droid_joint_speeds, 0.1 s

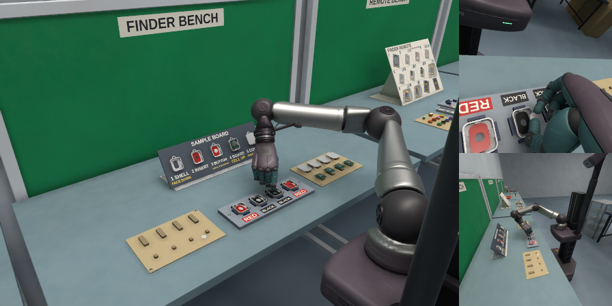R joints 47 77 93 89 -38 101 -88, 438 35 37, -10 -7 -99, -73 68 3, 1, tips 17 35 106, 18 57 108, 6 44 68, -10 41 60, -22 41 54. Torso joints 524. Base. Camera -222 682 625, 72 -53 -46, -60 -80 -1

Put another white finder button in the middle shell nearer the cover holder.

[0.02, 0.01, 0.01, 0.00, 0.01, 0.00, -0.02, 1.00, 0.000, 0.000, 0.000, 0.000, 0.000, 0.000, 0.000, 0.000, 0.000, 0.000, 0.000, 0.000, 0.000, 0.000, 0.000, 0.000, 0.000, 0.000, 0.00]
